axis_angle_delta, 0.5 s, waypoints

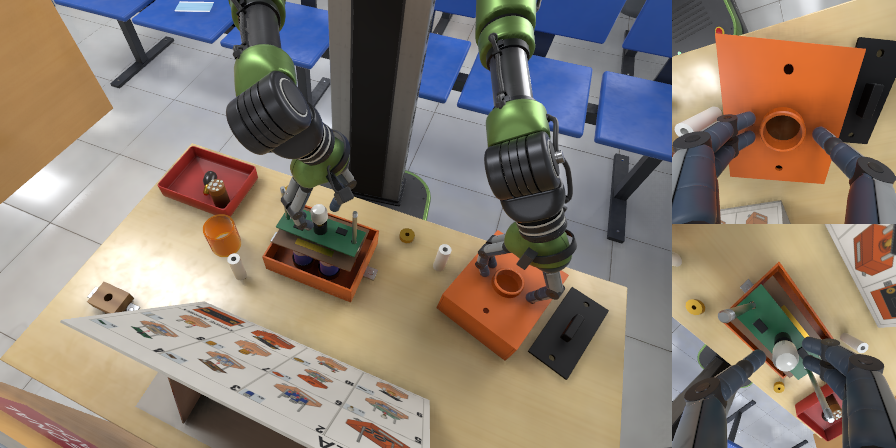R 508 34 145, 6 -4 -100, 74 -67 7, 40, tips 0 -29 146, 12 28 146, -12 28 147. L 513 362 75, 0 -1 -100, 46 89 -1, 62, tips 0 40 146, 12 -39 147, -12 -39 147. Base. Camera 888 181 693, -54 -17 -82, -27 96 -2

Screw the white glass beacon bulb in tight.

right position: -0.1 0.0 0.1; rotation: 0.00 0.03 1.00 25.9; gripper: 4.0; thumb: 0.0 0.1 0.0; index: 0.0 0.0 0.0; middle: 0.0 0.1 0.0
left position: 0.0 0.0 0.0; gripper: 6.2; index: 0.0 0.0 0.0; middle: 0.0 0.0 0.0
base: 0.0 0.0 0.0
